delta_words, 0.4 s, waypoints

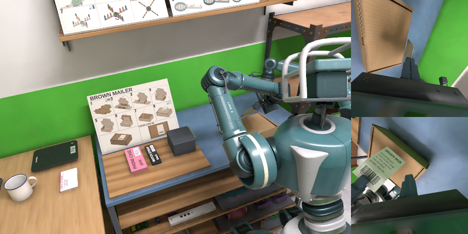R 378 717 1158, -24 91 -33, 29 39 87, 0. L 327 671 1074, -28 71 65, -29 -70 65, 0. Base. Camera 1630, -5 54 84, 100 8 0

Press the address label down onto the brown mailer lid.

R tipaway 0 L right 3 down 16 tipaway 0 B500500500
